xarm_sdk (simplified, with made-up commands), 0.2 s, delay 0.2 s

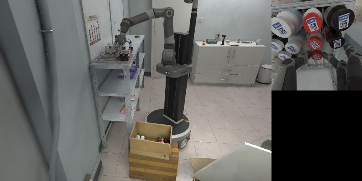R 508 -263 1177, 24 -25 -94, 79 62 3, 30, tips 0 -28 176, 30 96 176, 0 25 178, -30 95 176. Base. Camera 1325 1140 1577, -53 -72 -46, -80 60 -3
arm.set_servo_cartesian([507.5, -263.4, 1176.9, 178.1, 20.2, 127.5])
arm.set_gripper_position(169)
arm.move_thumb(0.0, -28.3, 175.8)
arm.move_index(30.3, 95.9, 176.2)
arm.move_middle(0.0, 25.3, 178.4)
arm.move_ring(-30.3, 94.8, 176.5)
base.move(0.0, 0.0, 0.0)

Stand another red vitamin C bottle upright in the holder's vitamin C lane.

arm.set_servo_cartesian([507.5, -263.5, 1177.0, 178.2, 20.2, 127.5])
arm.set_gripper_position(224)
arm.move_thumb(0.0, -32.3, 175.8)
arm.move_index(30.3, 95.7, 176.3)
arm.move_middle(0.0, 30.7, 178.6)
arm.move_ring(-30.3, 94.7, 176.5)
base.move(0.0, 0.1, 0.0)
